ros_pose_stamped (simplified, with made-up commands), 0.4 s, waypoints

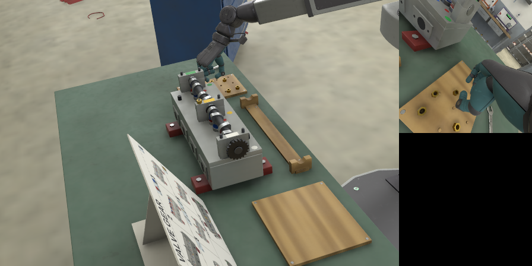R 626 -343 23, 0 0 -100, 98 21 0, 8, tips 17 28 104, 18 67 105, 6 36 86, -9 31 78, -19 32 70. Base. Camera 1052 1185 850, -19 -81 -55, -95 30 -12
pose: {position: {x: 0.6261, y: -0.3433, z: 0.0229}, orientation: {x: -0.630, y: -0.777, z: 0.000, w: 0.000}}
gripper: {position: 0.0084}
thumb: {thumb_x: 0.0173, thumb_y: 0.0282, thumb_z: 0.1044}
index: {index_x: 0.0179, index_y: 0.0670, index_z: 0.1054}
middle: {middle_x: 0.0065, middle_y: 0.0362, middle_z: 0.0863}
ring: {ring_x: -0.0090, ring_y: 0.0313, ring_z: 0.0782}
little: {little_x: -0.0185, little_y: 0.0321, little_z: 0.0702}
base: {forward: 0.0000, left: 0.0000, turn_left: 0.000}

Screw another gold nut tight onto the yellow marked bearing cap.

pose: {position: {x: 0.6204, y: -0.3433, z: -0.0194}, orientation: {x: -0.628, y: -0.778, z: 0.004, w: 0.000}}
thumb: {thumb_x: 0.0168, thumb_y: 0.0285, thumb_z: 0.1044}
index: {index_x: 0.0178, index_y: 0.0670, index_z: 0.1054}
middle: {middle_x: 0.0064, middle_y: 0.0363, middle_z: 0.0865}
ring: {ring_x: -0.0091, ring_y: 0.0312, ring_z: 0.0775}
little: {little_x: -0.0182, little_y: 0.0322, little_z: 0.0708}
base: {forward: 0.0001, left: 0.0000, turn_left: 0.000}
